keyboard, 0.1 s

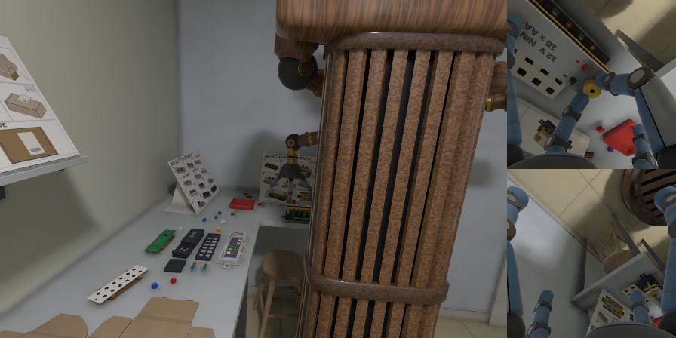R 751 266 1224, 0 100 0, -100 0 9, 195, tips 0 -110 179, 109 0 179, 0 109 179, -109 0 179. L 202 445 1315, 0 100 0, -15 0 -99, 19, tips 0 20 178, 116 0 177, -1 -19 177, -118 0 177. Base. Camera 553, 1 23 97, 100 -4 0

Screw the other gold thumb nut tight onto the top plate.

L> e11 x15
